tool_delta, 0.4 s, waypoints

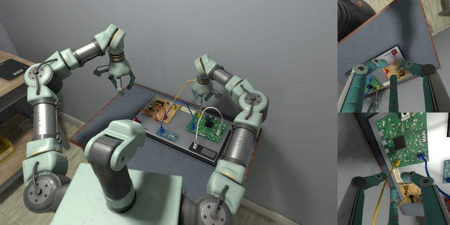R 168 732 826, 7 97 21, -97 11 -22, 36, tips 0 -26 146, 23 13 147, -23 13 147. L -196 617 765, 0 100 0, -88 0 47, 37, tips 0 26 147, 23 -13 146, -22 -13 146. Base. Camera 1744, 1 71 71, 100 -1 0

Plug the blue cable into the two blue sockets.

R505504573500500500499t500499500i501500500m500500500 L500500500500500500501t500500500i500500500m500500500 B500500500
